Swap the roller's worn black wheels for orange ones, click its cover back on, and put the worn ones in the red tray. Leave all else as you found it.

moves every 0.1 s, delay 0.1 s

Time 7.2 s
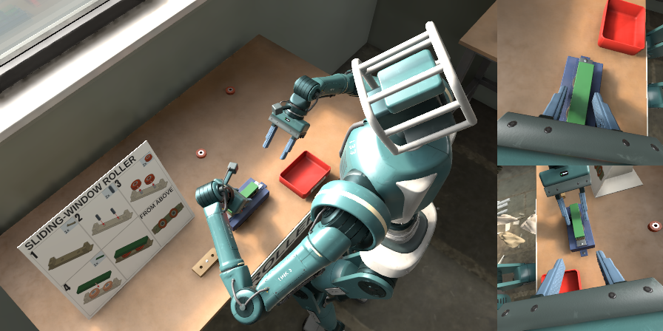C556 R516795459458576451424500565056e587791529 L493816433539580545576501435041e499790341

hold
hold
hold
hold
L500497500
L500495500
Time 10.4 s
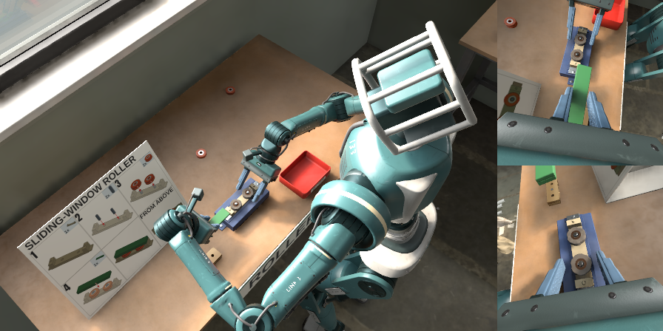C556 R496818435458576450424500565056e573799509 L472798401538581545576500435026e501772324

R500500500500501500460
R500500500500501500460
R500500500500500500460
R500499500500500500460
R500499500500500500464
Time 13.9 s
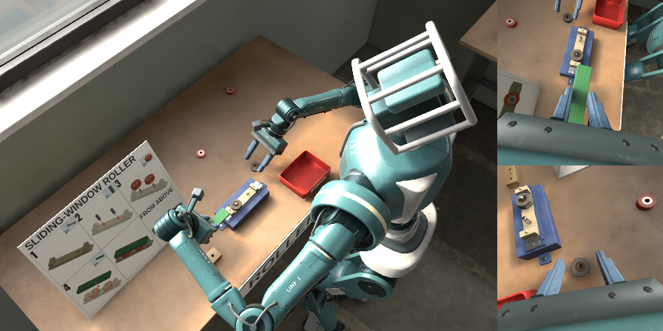C556 R499822467450576459436500577056e592799524 L472798401538581545576500435026e501772324

R458490514500508500500
R455497515500507500500e470495486
R453500516500507500500
R454500516500507501500
R456500515500507501500
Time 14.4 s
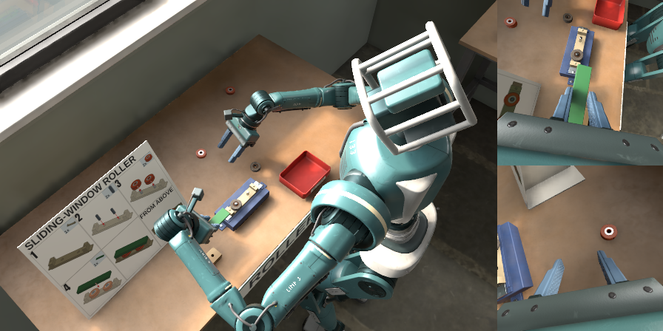C556 R475819475445576466447500585060e576795518 L472798401538581545576500435026e501772324

R459500514500506500500
R469500511500505500500
R479500508500504501500
R490500504
hold
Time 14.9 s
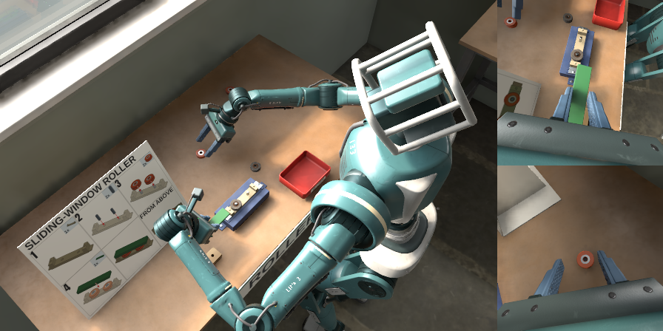C556 R458819481442576470455501589060e563788511 L472798401538581545576500435026e501772324

hold
R500500501
R499502500501500500496
R495509500
R491516499500500500500
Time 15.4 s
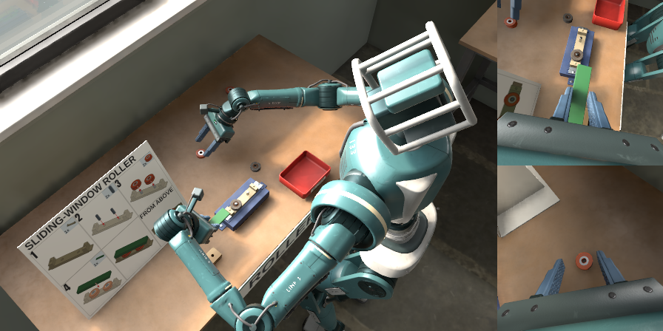C556 R457820481442576471455500589056e562788511 L472798401538581545576500435026e501772324

R493519499
R497517499
R500511500
L500500500
hold
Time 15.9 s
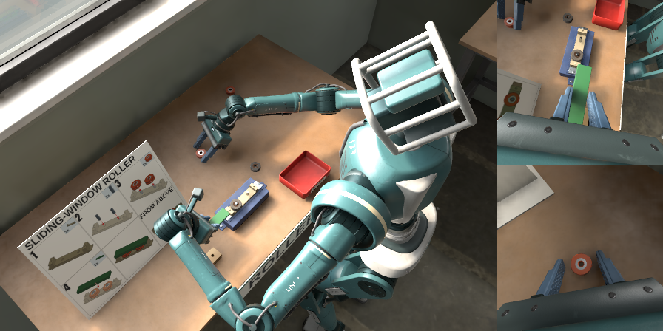C556 R455828481442576471455500589056e561789507 L472798401538581545576500435026e501772324

R500500500500500500460
R500500500500500500460
R500500500500500500460
R500500500500500500460
R500500500500500500465
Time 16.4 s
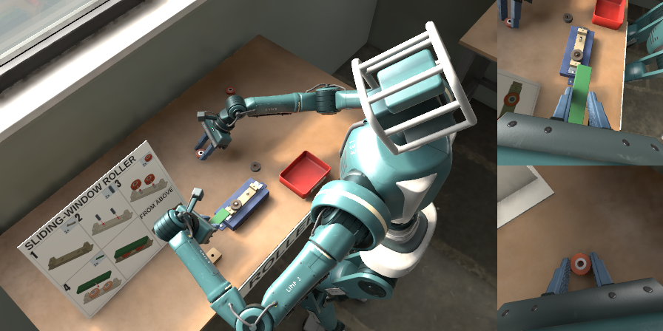C556 R455828481442576471455500589035e561789507 L472798401539581545576500435026e501772324

hold
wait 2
R501489499500498500500
R502477497500496500500
R508467491500494500500
R515464483500493500500
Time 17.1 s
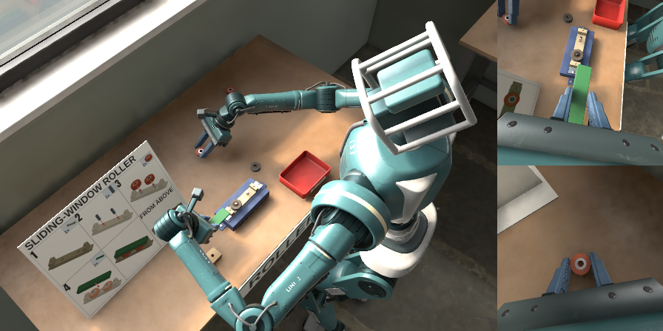C556 R455823480443576469453500588034e561787509 L472798401539581545576500435026e501772324

R523471473500492500500
R529482467500492500500e509508504
R532490463500492499500
R533494462500493499500
R534496461500493500500
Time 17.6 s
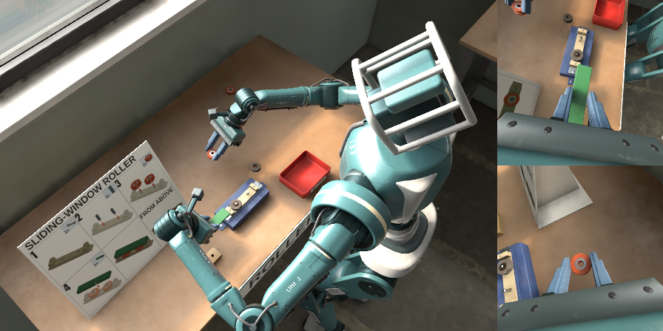C556 R470809463448576461440499580034e565790513 L472798401539581545576500435026e501772324

R534496461499493500500
R533496462499493500500
R533497462500493499500
R531501464500492499500
R527507469500492500500e505511491
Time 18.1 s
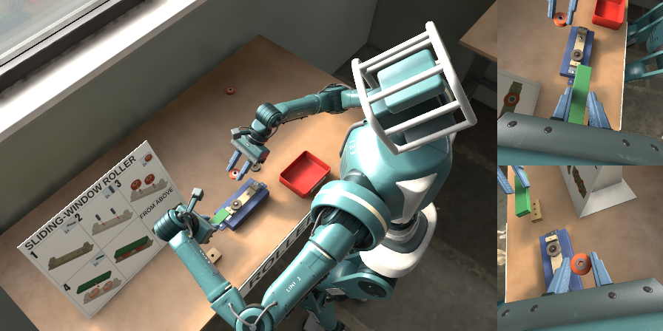C556 R489807442454576455430500571034e568794511 L472798401539581545576500435026e501772324

R517513481500494500500
R507516492
R501511499500499500500
R500504500500499500500
hold
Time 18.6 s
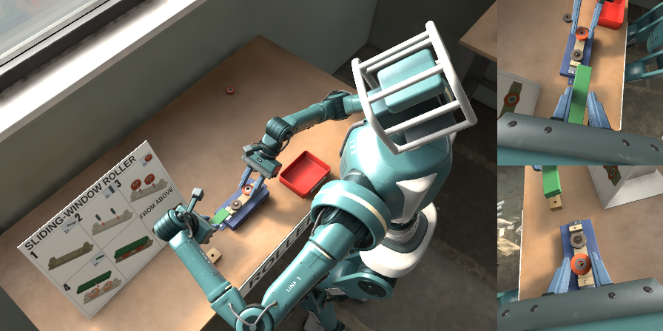C556 R496813435457576451425500566034e571798509 L472798401539581545576500435026e501772324

hold
hold
R499501500
R499503500
R500504500
R500505500
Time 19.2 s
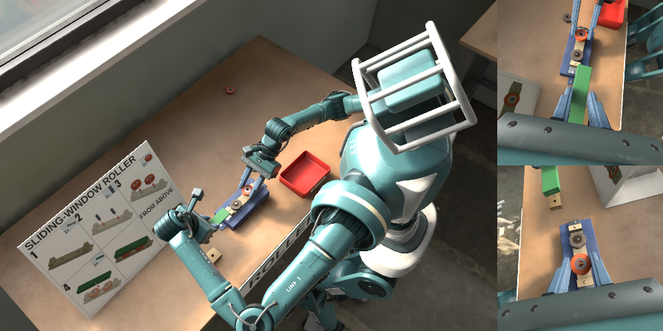C556 R495814435458576451424500565034e571798509 L472798401539581545576500435026e501772324

R500506500
R500506501
R500505501
R500505500
R500506500
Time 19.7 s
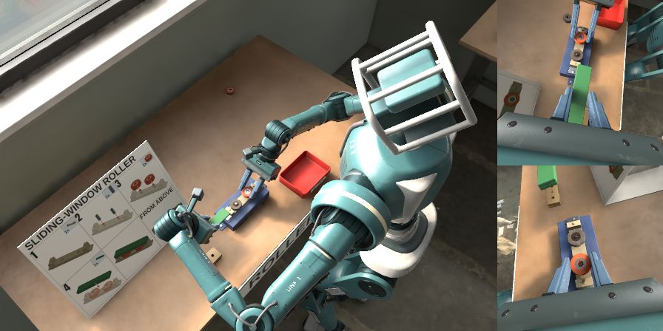C556 R495816435458576451424500565034e572799509 L472798401538581545576500435026e501772324

R500506500
R500505500
R500500500
hold
R500500500
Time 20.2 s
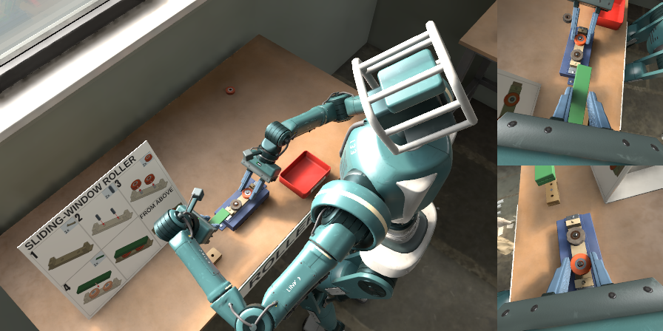C556 R495818435458576451424500565034e573799509 L472798401538581545576500435026e501772324

hold
hold
hold
R500500500500500500522
hold
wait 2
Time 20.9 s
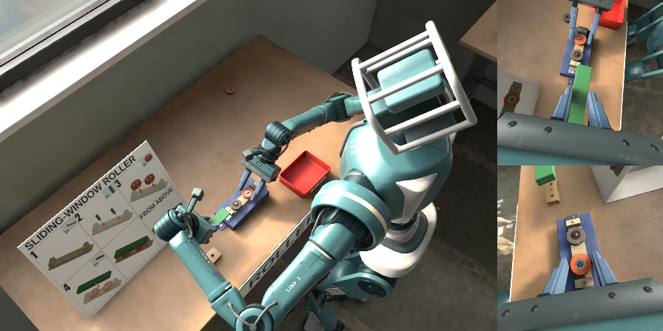C556 R495818435458576451424500565047e573799509 L472798401539581545576500435026e501772324

hold
hold
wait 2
R495496494
R489492487
R485495482
